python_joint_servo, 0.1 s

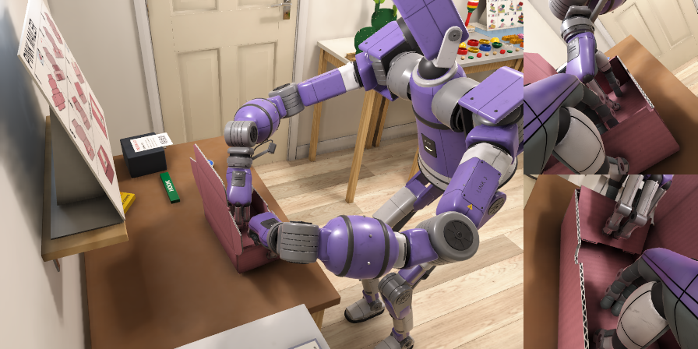R joints 93 28 -61 81 74 -64 -21, 594 -41 817, 0 -1 -100, 46 89 -1, 23, tips 16 26 124, 23 64 124, 6 65 124, -10 42 60. L joints 91 31 -48 65 104 -76 -68, 595 95 847, 1 -27 -96, -5 96 -27, 32, tips 15 -23 124, 24 -70 125, 6 -70 125, -10 -40 66. Torso joints 347. Base. Camera 892 691 1538, -35 -73 -59, -91 41 2
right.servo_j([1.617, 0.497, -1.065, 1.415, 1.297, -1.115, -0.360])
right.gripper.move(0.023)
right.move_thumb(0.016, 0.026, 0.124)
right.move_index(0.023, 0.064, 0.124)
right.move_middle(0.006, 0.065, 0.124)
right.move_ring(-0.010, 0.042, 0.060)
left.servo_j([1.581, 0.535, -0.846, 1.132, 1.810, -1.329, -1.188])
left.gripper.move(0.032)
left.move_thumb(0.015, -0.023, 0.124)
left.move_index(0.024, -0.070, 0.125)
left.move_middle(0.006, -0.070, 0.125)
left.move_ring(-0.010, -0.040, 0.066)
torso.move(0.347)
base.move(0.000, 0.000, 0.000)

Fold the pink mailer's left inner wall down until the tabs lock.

right.servo_j([1.598, 0.494, -1.069, 1.400, 1.295, -1.093, -0.380])
right.gripper.move(0.009)
right.move_thumb(0.016, 0.033, 0.123)
right.move_middle(0.006, 0.064, 0.124)
right.move_ring(-0.011, 0.042, 0.060)
left.servo_j([1.584, 0.527, -0.848, 1.116, 1.807, -1.331, -1.195])
left.gripper.move(0.030)
left.move_thumb(0.015, -0.025, 0.124)
left.move_index(0.024, -0.070, 0.126)
